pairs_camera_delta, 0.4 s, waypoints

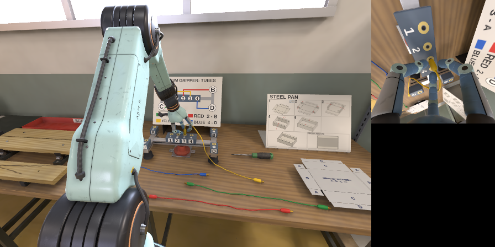R -7 32 874, 31 69 65, 67 -65 36, 26, tips 0 -21 146, 18 10 146, -18 11 146. Base. Camera 578, -3 -88 -47

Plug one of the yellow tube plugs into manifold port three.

position x=+3 y=-6 z=+2 rotation rx=-12.7 ry=-6.2 rz=+13.7 grip=-1 thumb thumb_x=+0 thumb_y=+0 thumb_z=+0 index index_x=+1 index_y=-1 index_z=-1 middle middle_x=+0 middle_y=-1 middle_z=+0
